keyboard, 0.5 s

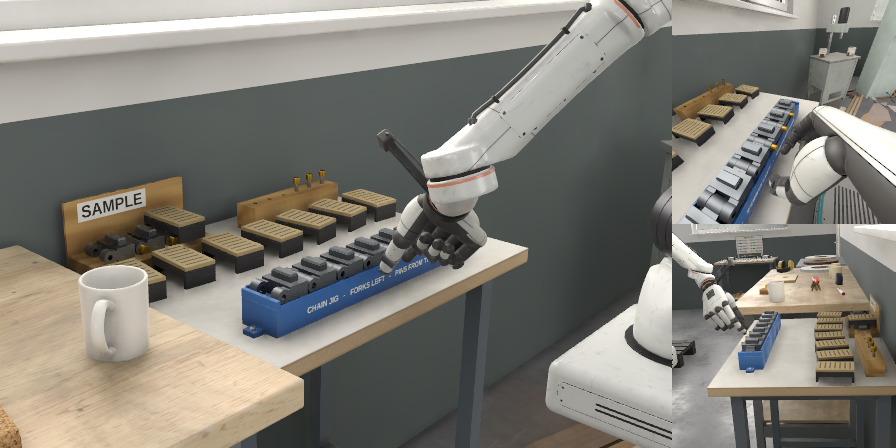R 111 471 1250, -46 82 34, 60 0 80, 24, tips 22 36 176, 22 99 177, 9 62 103, -14 57 91, -30 56 82. Base. Camera 538, 1 32 95, 100 -2 0

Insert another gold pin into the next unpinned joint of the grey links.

> a25 r57 w49 i2 q10 l14 z7 thumb -1 -10 2 index -1 8 2 middle 0 0 5 ring 0 0 5 little -1 -1 5
